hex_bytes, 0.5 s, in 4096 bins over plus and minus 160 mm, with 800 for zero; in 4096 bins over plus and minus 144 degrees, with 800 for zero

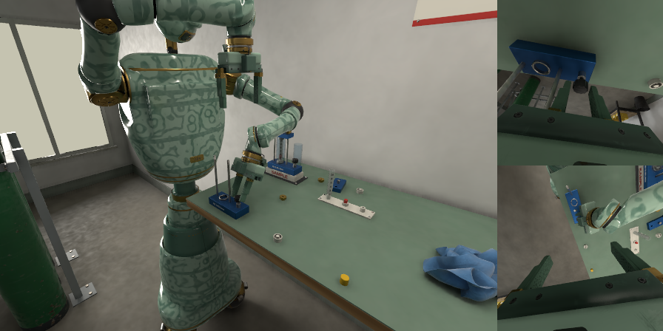R -22 83 661, 0 100 0, 76 0 66, 110. L -39 395 682, -34 89 -31, 67 -1 -74, 35. Base. Camera 467, 0 39 92, 100 1 0

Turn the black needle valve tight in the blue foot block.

8008008008008008000008068158158FA8029DECDD800800800
